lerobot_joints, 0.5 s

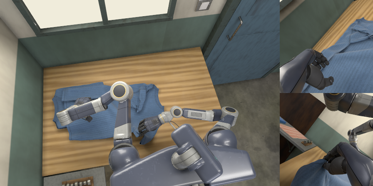R joints 47 52 -110 113 114 -34 -70, 235 100 127, -17 62 -77, -20 74 64, 0, tips 13 44 124, 22 54 127, 3 46 124, -12 47 122, -28 48 109. L joints -3 103 104 101 -69 -99 -122, 424 382 166, 1 -9 -100, -90 43 -5, 36, tips 15 -21 124, 21 -72 125, 4 -72 125, -12 -73 122, -28 -75 109. Torso joints 519. Base. Camera 0 174 1314, 38 -8 -92, -17 -98 2
{"right_j1.pos": 47.2, "right_j2.pos": 52.1, "right_j3.pos": -109.6, "right_j4.pos": 113.3, "right_j5.pos": 114.4, "right_j6.pos": -34.4, "right_j7.pos": -70.2, "right_grip.pos": 0, "right_thumb_x.pos": 12.6, "right_thumb_y.pos": 44.0, "right_thumb_z.pos": 123.6, "right_index_x.pos": 21.8, "right_index_y.pos": 54.2, "right_index_z.pos": 126.8, "right_middle_x.pos": 2.7, "right_middle_y.pos": 46.1, "right_middle_z.pos": 123.5, "right_ring_x.pos": -12.4, "right_ring_y.pos": 47.2, "right_ring_z.pos": 121.8, "right_little_x.pos": -27.5, "right_little_y.pos": 48.4, "right_little_z.pos": 108.7, "left_j1.pos": -2.6, "left_j2.pos": 103.0, "left_j3.pos": 103.7, "left_j4.pos": 101.0, "left_j5.pos": -68.9, "left_j6.pos": -99.1, "left_j7.pos": -121.5, "left_grip.pos": 38, "left_thumb_x.pos": 15.3, "left_thumb_y.pos": -21.1, "left_thumb_z.pos": 124.3, "left_index_x.pos": 21.0, "left_index_y.pos": -72.3, "left_index_z.pos": 125.3, "left_middle_x.pos": 4.0, "left_middle_y.pos": -72.4, "left_middle_z.pos": 125.3, "left_ring_x.pos": -12.3, "left_ring_y.pos": -73.1, "left_ring_z.pos": 122.1, "left_little_x.pos": -27.6, "left_little_y.pos": -74.6, "left_little_z.pos": 109.4, "t1.pos": 519.0, "forward.pos": 0.0, "left.pos": 0.0, "turn_left.pos": 0.0}

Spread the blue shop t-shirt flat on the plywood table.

{"right_j1.pos": 47.2, "right_j2.pos": 52.1, "right_j3.pos": -109.6, "right_j4.pos": 113.3, "right_j5.pos": 114.5, "right_j6.pos": -34.4, "right_j7.pos": -70.2, "right_grip.pos": 0, "right_thumb_x.pos": 20.1, "right_thumb_y.pos": 78.9, "right_thumb_z.pos": 103.7, "right_index_x.pos": 18.4, "right_index_y.pos": 28.8, "right_index_z.pos": 114.5, "right_middle_x.pos": 5.0, "right_middle_y.pos": 38.3, "right_middle_z.pos": 119.0, "right_ring_x.pos": -12.4, "right_ring_y.pos": 47.2, "right_ring_z.pos": 121.9, "right_little_x.pos": -27.5, "right_little_y.pos": 48.4, "right_little_z.pos": 108.7, "left_j1.pos": 8.1, "left_j2.pos": 101.2, "left_j3.pos": 102.4, "left_j4.pos": 91.6, "left_j5.pos": -67.7, "left_j6.pos": -96.6, "left_j7.pos": -117.4, "left_grip.pos": 38, "left_thumb_x.pos": 15.2, "left_thumb_y.pos": -21.2, "left_thumb_z.pos": 124.3, "left_index_x.pos": 21.0, "left_index_y.pos": -72.1, "left_index_z.pos": 125.2, "left_middle_x.pos": 4.1, "left_middle_y.pos": -72.4, "left_middle_z.pos": 125.3, "left_ring_x.pos": -12.3, "left_ring_y.pos": -73.2, "left_ring_z.pos": 122.1, "left_little_x.pos": -27.6, "left_little_y.pos": -75.4, "left_little_z.pos": 108.8, "t1.pos": 518.9, "forward.pos": 0.0, "left.pos": -0.3, "turn_left.pos": 0.0}
